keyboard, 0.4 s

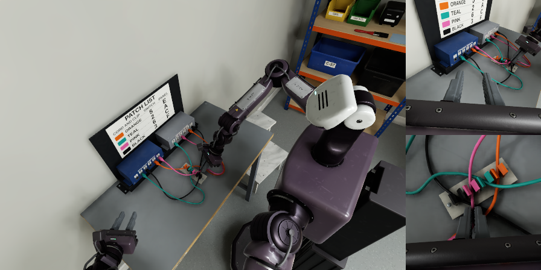R -54 940 580, -46 86 -21, -42 0 91, 4. L -293 733 278, 5 38 92, 100 0 -5, 31. Base. Camera 965, -4 76 64, 100 6 0

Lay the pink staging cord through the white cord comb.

R> d1 w1 z24
